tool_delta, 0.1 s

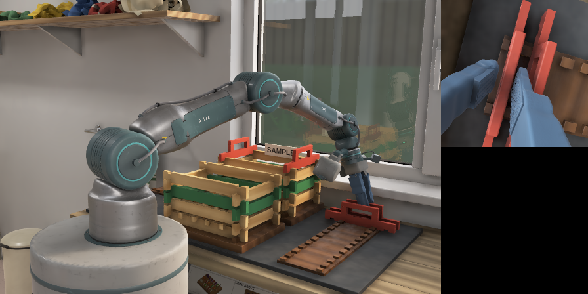R 447 447 1432, 27 94 -21, -61 0 -79, 20. Base. Camera 526, 0 18 98, 100 -1 0

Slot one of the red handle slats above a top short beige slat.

R498498506500500500500 B500500500
